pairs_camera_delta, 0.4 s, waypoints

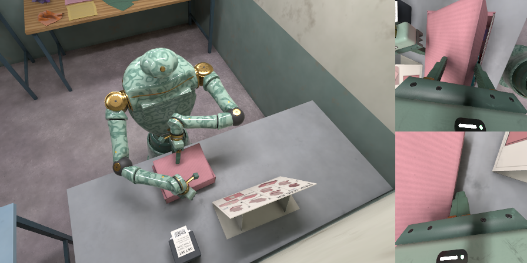R -31 318 1208, 31 40 86, 74 47 -48, 0. L -116 138 1232, -8 87 48, -36 -47 81, 64. Base. Camera 2039, 1 -55 -84

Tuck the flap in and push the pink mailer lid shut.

R: position x=+0 y=-1 z=+1 rotation rx=+0.1 ry=+0.0 rz=-0.1 grip=+4 | L: position x=+1 y=+4 z=+2 rotation rx=+0.1 ry=-0.1 rz=-0.5 grip=-1
